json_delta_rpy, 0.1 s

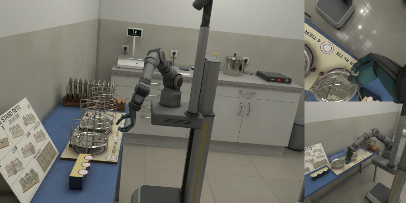R 346 453 951, 83 -3 -56, -54 22 -81, 14, tips 13 26 104, 17 53 105, 4 53 105. Base. Camera 271 1855 1511, -5 -96 -29, -99 2 10

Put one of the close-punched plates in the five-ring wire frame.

{"arm": {"position": {"x": 8.0, "y": -11.5, "z": 13.4}, "rotation": {"roll": 4.1, "pitch": 0.3, "yaw": -5.1}}}
